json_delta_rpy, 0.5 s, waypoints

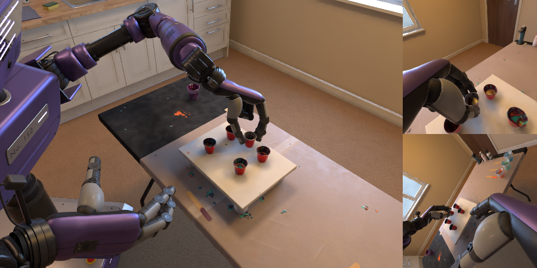R 650 -252 1058, -1 96 -26, 91 -10 -41, 168, tips 26 -19 216, 37 182 218, 7 183 219, -22 184 213, -49 181 180. L 971 129 886, 18 -36 -92, -91 -42 -1, 32, tips 26 -51 218, 42 -110 219, 11 -108 220, -17 -75 98, -39 -74 89. Camera 869 -696 1617, -7 75 -66, 100 9 -1

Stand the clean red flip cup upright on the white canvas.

{"right": {"position": {"x": -0.7, "y": 0.5, "z": 1.2}, "rotation": {"roll": 0.1, "pitch": -0.1, "yaw": 0.1}}, "left": {"position": {"x": -0.7, "y": 0.6, "z": -16.6}, "rotation": {"roll": 0.0, "pitch": -0.3, "yaw": 0.8}, "grip": 0.11, "thumb": {"thumb_x": -0.2, "thumb_y": -8.9, "thumb_z": -2.0}, "index": {"index_x": -1.1, "index_y": 3.5, "index_z": -0.8}, "middle": {"middle_x": -0.2, "middle_y": 5.4, "middle_z": -1.9}, "ring": {"ring_x": -0.2, "ring_y": -0.4, "ring_z": -0.1}, "little": {"little_x": 1.2, "little_y": 0.0, "little_z": 0.6}}}
